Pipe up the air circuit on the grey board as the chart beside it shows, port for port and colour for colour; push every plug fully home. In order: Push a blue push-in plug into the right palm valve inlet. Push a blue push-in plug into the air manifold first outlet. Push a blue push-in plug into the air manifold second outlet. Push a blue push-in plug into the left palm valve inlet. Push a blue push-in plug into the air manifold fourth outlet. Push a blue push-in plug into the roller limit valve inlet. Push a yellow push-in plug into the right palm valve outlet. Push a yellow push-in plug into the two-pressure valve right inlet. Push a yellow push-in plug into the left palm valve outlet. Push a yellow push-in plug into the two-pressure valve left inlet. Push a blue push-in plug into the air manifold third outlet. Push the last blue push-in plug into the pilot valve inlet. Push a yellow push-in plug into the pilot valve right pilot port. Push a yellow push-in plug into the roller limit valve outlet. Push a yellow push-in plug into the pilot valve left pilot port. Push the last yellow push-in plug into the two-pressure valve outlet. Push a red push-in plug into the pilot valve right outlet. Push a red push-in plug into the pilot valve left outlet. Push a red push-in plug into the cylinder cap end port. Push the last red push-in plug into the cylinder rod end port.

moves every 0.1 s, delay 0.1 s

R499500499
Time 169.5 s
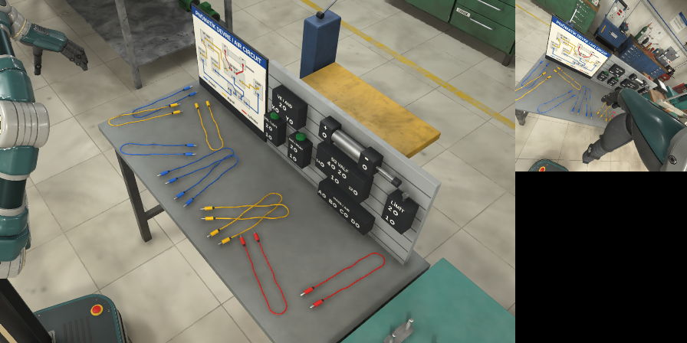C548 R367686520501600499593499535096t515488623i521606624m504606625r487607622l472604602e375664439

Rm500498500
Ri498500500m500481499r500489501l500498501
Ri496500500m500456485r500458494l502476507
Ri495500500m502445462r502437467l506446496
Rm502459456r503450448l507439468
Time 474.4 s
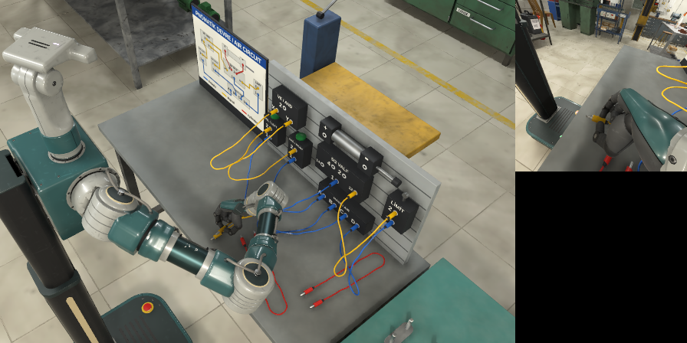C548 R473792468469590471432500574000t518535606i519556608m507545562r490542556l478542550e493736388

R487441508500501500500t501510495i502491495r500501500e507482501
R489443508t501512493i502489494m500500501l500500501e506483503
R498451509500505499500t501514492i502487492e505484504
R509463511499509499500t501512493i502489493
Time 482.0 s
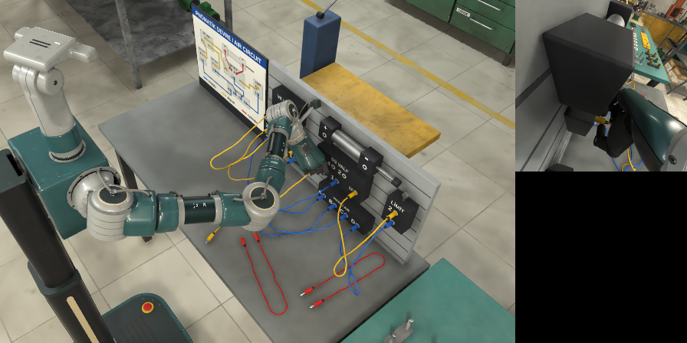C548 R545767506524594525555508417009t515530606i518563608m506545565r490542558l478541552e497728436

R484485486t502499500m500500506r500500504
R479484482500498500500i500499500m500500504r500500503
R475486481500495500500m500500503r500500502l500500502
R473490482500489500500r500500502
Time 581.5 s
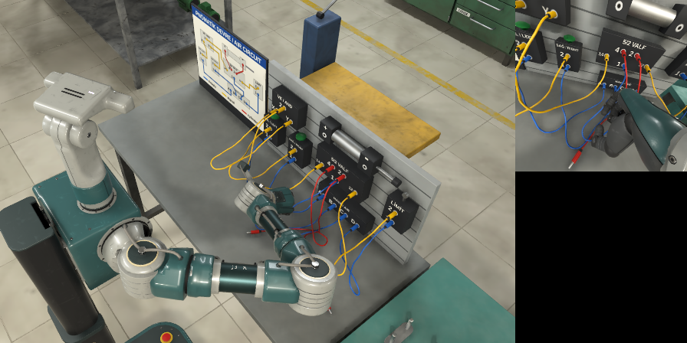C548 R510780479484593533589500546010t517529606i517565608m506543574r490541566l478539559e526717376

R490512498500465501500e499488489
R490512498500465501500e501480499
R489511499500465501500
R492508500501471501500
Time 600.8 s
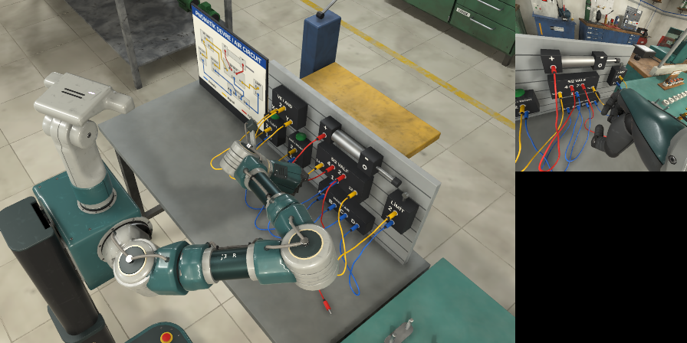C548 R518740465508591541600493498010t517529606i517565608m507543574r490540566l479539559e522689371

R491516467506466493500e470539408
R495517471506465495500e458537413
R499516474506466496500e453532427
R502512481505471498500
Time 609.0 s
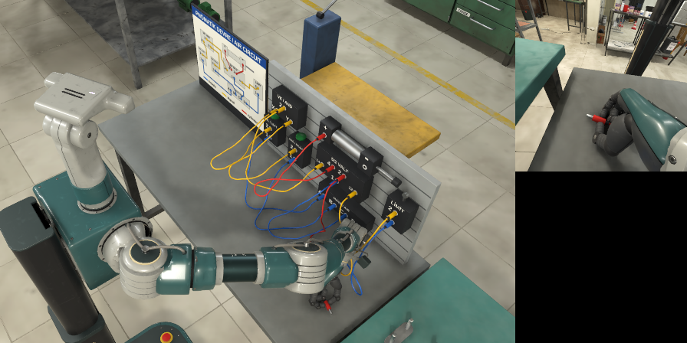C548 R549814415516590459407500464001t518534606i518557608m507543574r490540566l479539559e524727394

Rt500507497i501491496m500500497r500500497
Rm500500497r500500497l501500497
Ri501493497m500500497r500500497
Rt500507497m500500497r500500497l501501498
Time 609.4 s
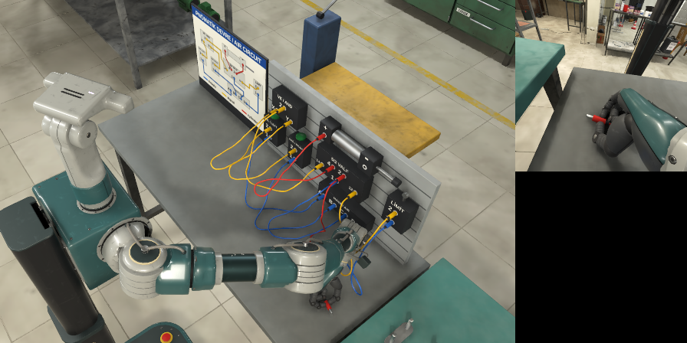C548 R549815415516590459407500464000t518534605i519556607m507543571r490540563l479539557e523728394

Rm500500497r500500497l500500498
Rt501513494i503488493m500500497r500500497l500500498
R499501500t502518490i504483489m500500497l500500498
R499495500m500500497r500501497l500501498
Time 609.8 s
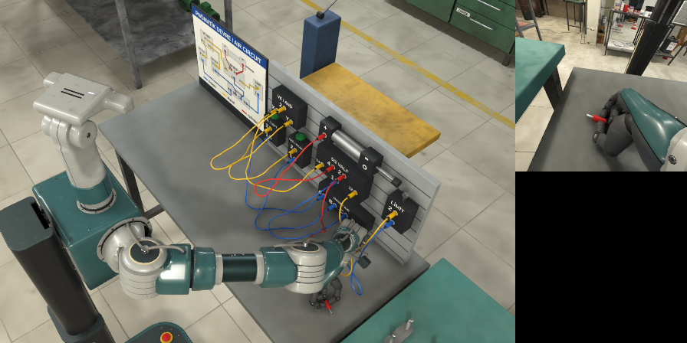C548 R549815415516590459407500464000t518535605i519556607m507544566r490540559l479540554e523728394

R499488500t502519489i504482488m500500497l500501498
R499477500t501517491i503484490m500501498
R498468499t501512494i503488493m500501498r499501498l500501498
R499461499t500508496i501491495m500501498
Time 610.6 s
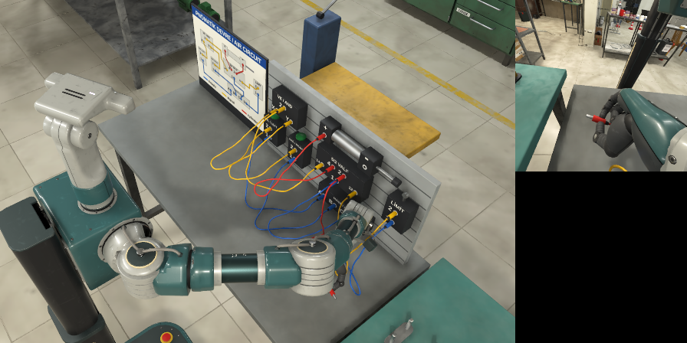C548 R548792415514590459405501468001t518535606i519555608m507545562r490543555l478542551e526714387

R491475502500523500500t501509496i501491495
R490481502500529499500t501511494i501489493
R489484501500532499500t501510495i502490494e500497480
R488486501500534499500t502512494i501488493
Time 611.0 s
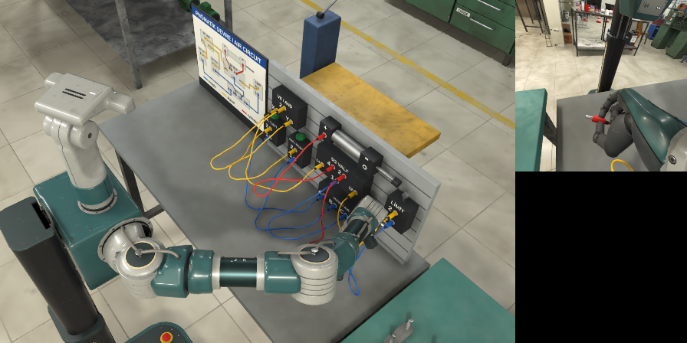C548 R544781416497590456400501509000t517535606i524555608m507545562r490543555l478542550e526710378

R487486501500535499500t503514492i497488492
R487487500499535499500t504516490i500486490
R488486500499535499500t504518489i503484489
R489486502500535499500t503519488i503483487e490492463
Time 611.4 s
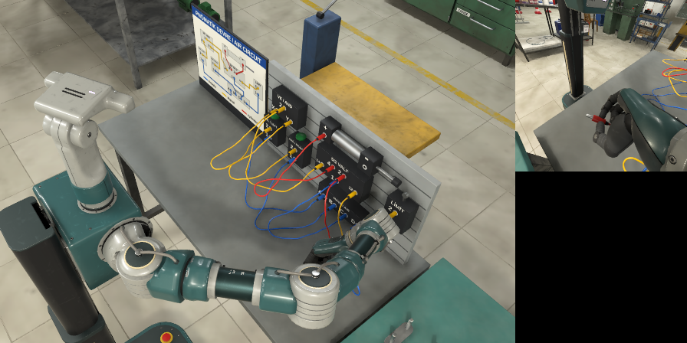C548 R539776416479590461414502551000t518535606i519555608m507545562r490543555l478542550e525709367

R490486503500535499500t502517490i503484489e489490464
R492486505500534499500t503519489i504483488
R495486506499534499500t502517490i503484489
R497486508499535499500t503518489i504483488
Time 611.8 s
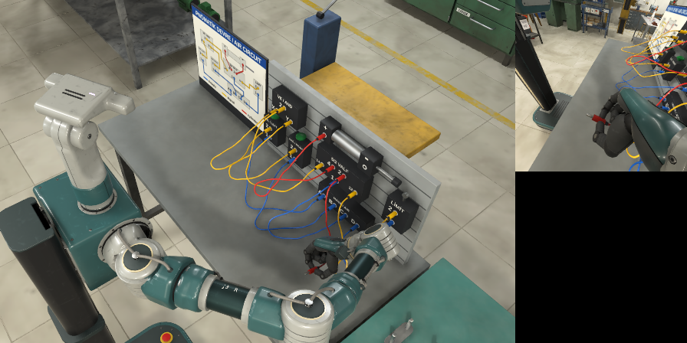C548 R535770418464590475449503586000t518535606i519555608m507545562r490543555l478542550e520706352

R499487510499535499500t503519489
R500486511500535499500
R500486511499535499500t502517490i503484489e482497472
R499489508500526499500t503518489i504483488
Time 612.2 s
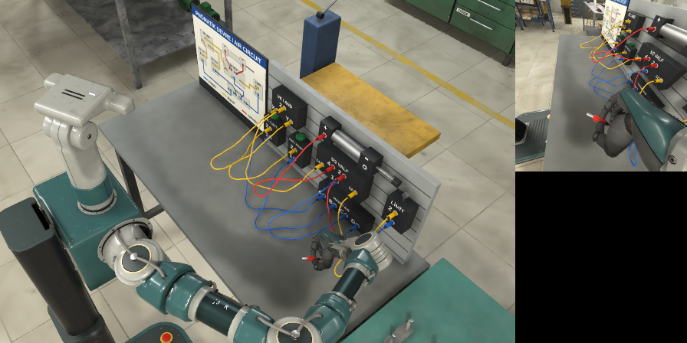C548 R535765423457590495498504600000t518535606i519555608m507545562r490543555l478542550e513706338

R498494505500512499500t502517490i503484489
R499499502500503500500t502512493i502488492m500500499
Rt501508496i501492495
hold
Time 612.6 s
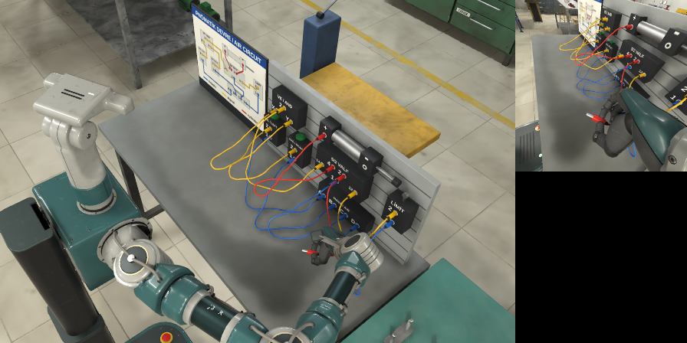C548 R535763425456590503515504599000t519535606i519555608m507545562r490543555l478542550e510705333

R498499500500501500500m500500501
R498494503500511499500
R499487507499525499500
R498484509499533499500
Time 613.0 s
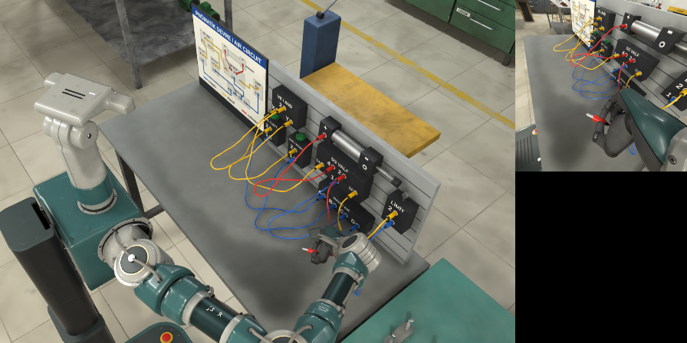C548 R536761426457590507526505597000t518535606i519555608m507545562r490543555l478542550e509706332

R498485511499535499500t501509495i502491494
R499486512499535500500t501512494i502489493
R499486513499535500500t502514493i503487492
R500486514499535500500t502516492i502485490
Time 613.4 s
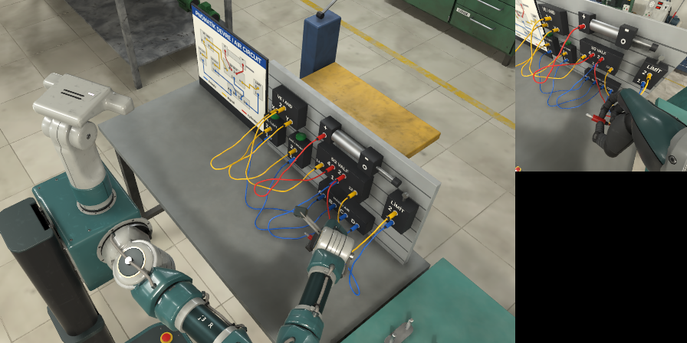C548 R536755431465590526569506573001t518535606i521555608m507545563r490543555l478542550e504707325

R502486515499536499500t503518490i501483488
R505486518500536499500t503519489i504482487e513484517
R508485520500536499500i504482487
R510484522500536500500
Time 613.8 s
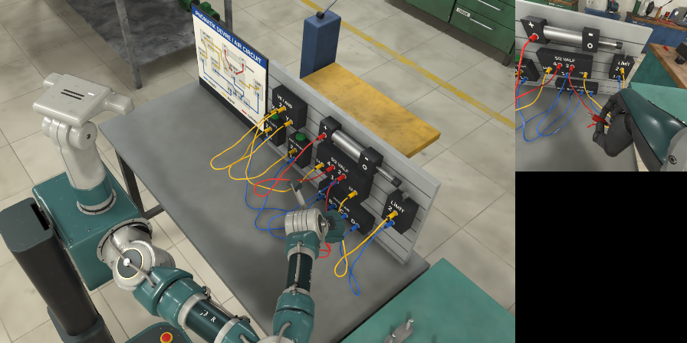C548 R538749438482590539595506530000t519536606i519555608m507545563r490543555l478542550e506703329

R511485524500536500500
R511486525500535500500
R511486526500535500500e520474557
R511486526500535500500e515473561
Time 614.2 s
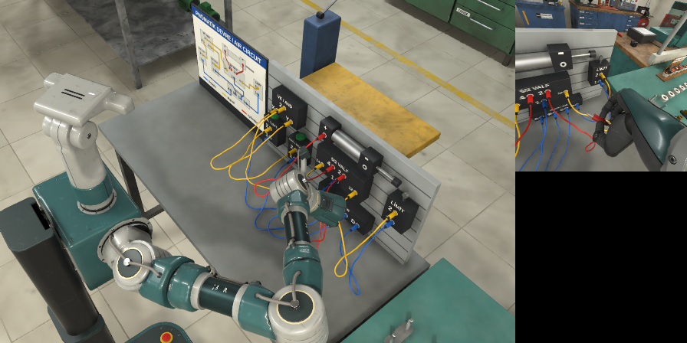C548 R544743448502590543598507480000t519536606i519555608m507545563r490543555l478542550e516693347

R511485526500535500500e511478563
R512487525500532500500e506483560
R514491525500529500500
R516495524500522500500
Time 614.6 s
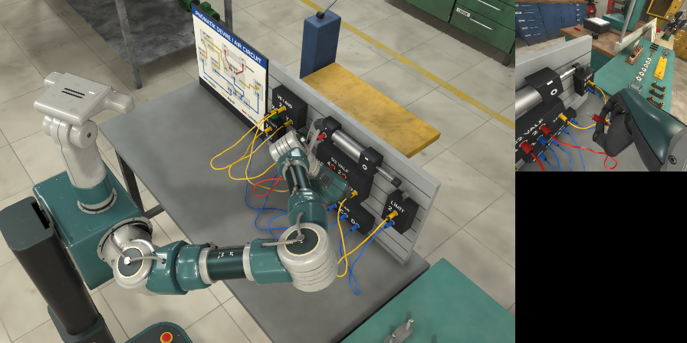C548 R550738459521590538577508437000t519536606i519555608m507545563r490543555l478542550e521683373

R518499523500516500500
R518502519500509500500
R516505516
R512504511
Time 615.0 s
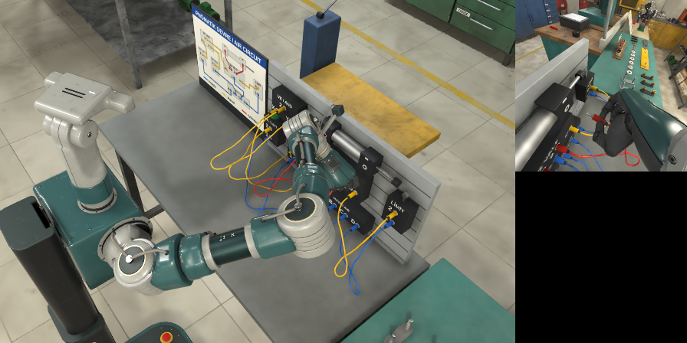C548 R559739469527591532563509423000t519536606i519555608m507545563r490543555l478542550e521684392

R508502507500500499500t502515491i504484489
R503500504t501511494i502488492m500500499
Rt501508496i502491494
R498500500
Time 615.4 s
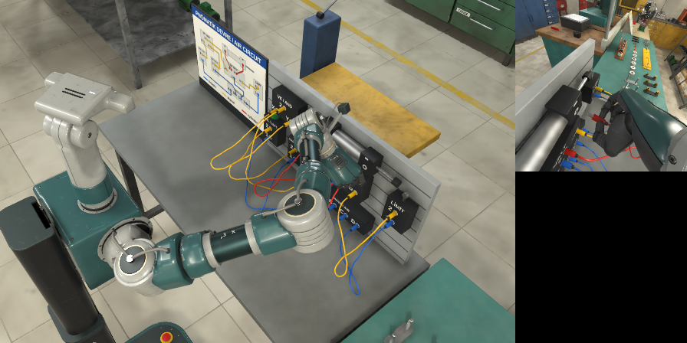C548 R562739471528590532563508423000t519535606i520555608m507545562r490543555l478542550e521685394

hold
hold
hold
hold
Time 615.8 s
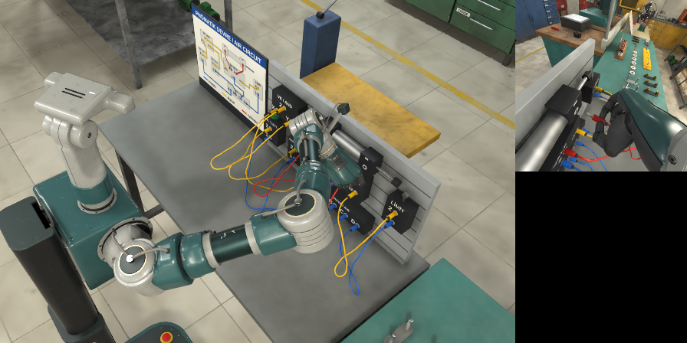C548 R562740470528590533563508423000t519535606i519555608m507545562r490543555l478542550e521685394

hold
hold
hold
hold
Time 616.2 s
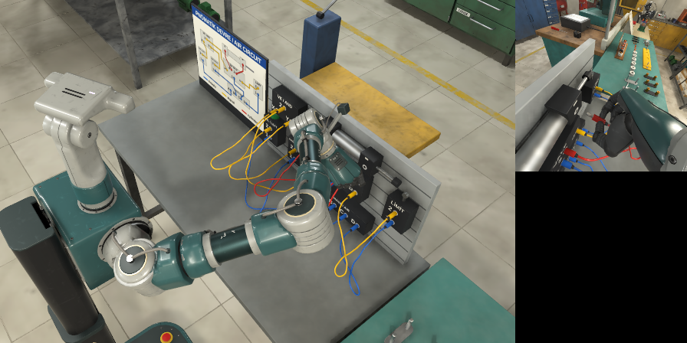C548 R562740470528590533563508423000t519535606i519555608m507545562r490543555l478542550e521685394

hold
hold
hold
hold
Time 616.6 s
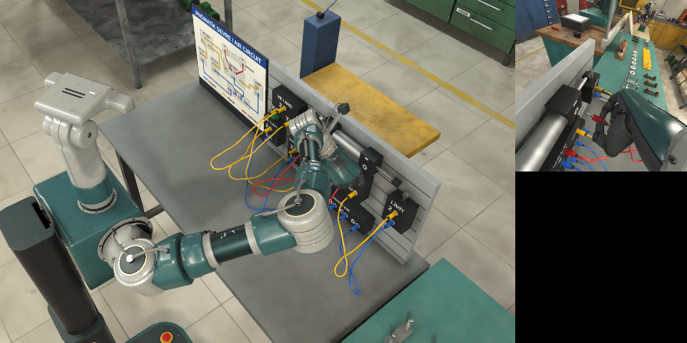C548 R562740470528590533563508423000t519535606i519555608m507545562r490543555l478542550e521685394

R502499504497500504500
R506499508495499507500e497499518
R508500511495499507500
R507499509496499505500
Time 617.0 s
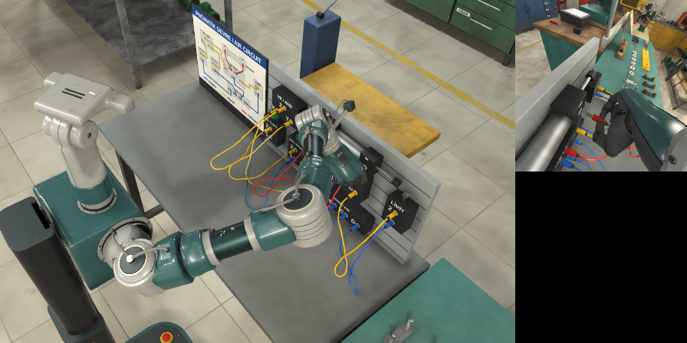C548 R564740472522593528563509423000t519535606i519555608m507545562r490543555l478542550e521685397

R504499506497500503500
R502498503
R500499502
hold
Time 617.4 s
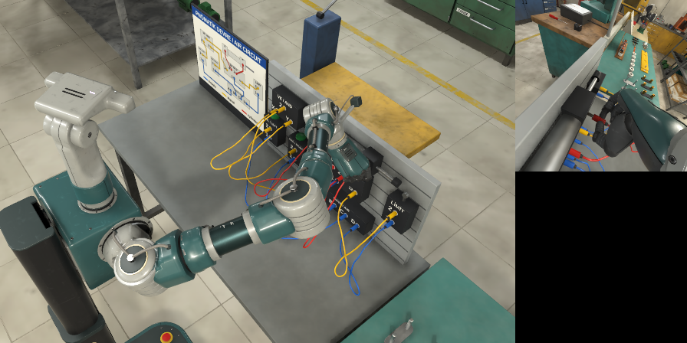C548 R566740474518595525562509422000t519535606i519555608m507545562r490543555l478542550e520685402

Rm500500501
hold
hold
hold
R499499501
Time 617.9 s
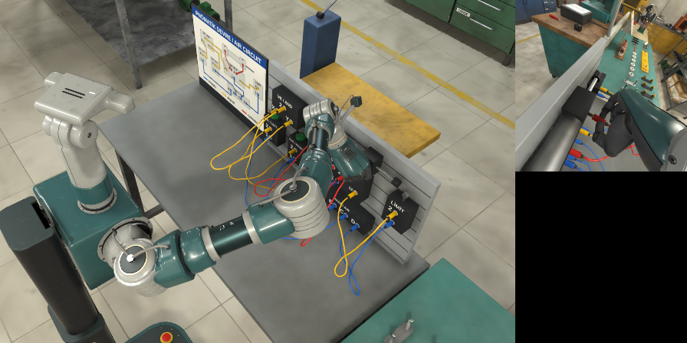C548 R566740475518595525562509422000t519535606i519556608m507545563r490543555l478542550e520685403

hold
Ri502490493
Rt501511495i503488492
Rt501513494i503486491
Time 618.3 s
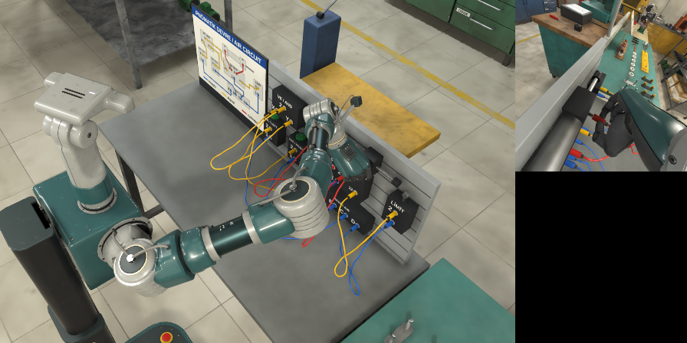C548 R566740475518595525563509422000t519535606i519556608m507545563r490543555l478542550e520685403

Rt501515492i503485489
Rt502517491i504483488
R499499501t502521486i505479483r500500501
R500499501t502522486i505478482
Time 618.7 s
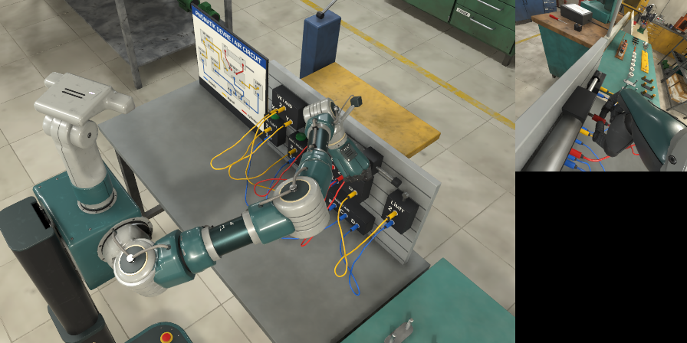C548 R566740475518595525562509422000t519535606i519556608m507545563r490543555l478542550e520685403

Rt503523485i506477481
R500499501
R501499502
R501499503
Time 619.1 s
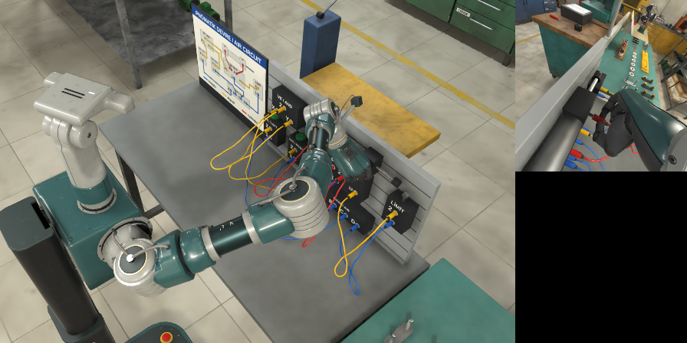C548 R566740475518595525563509422000t518536606i519556608m507545563r490543556l478542551e520685403

R502498503500501500500
R503499504500503500500
R503499505500504500500
R504499506500504499500
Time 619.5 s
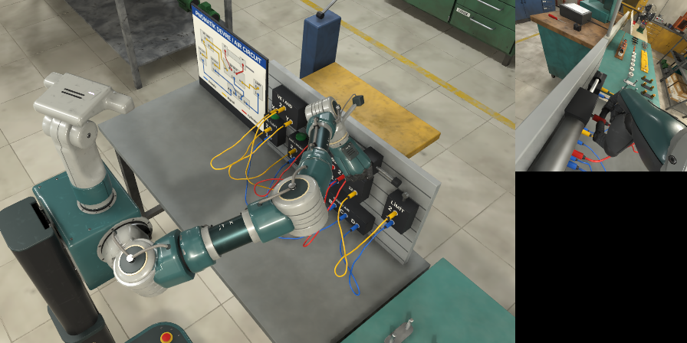C548 R567740475519595525561509421000t518536606i519556608m507545563r490543556l478542551e519686405

R506499508500503499500
R507499508500502500500
R508499509t505523484i506477482
R506500508
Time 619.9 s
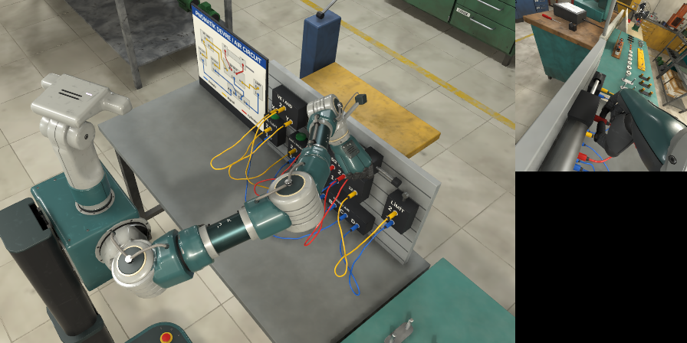C548 R569739476520595524557508419000t516536606i519556608m507545563r490543556l478542551e518687408

R506500507501500499500
hold
hold
R502500503t506521487i505478484
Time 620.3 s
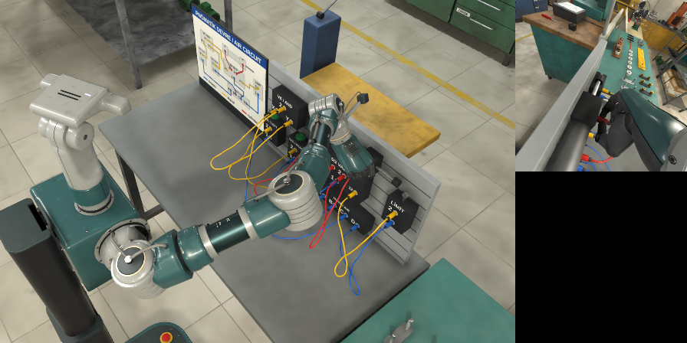C548 R569739477520595524557509418000t514537605i518556609m507545563r490543556l478542551e518687409

R499500500500500500500t502510495i502489494
R498500499t500499500i500499500
Ri500501500
R497499500t500498500i500501500
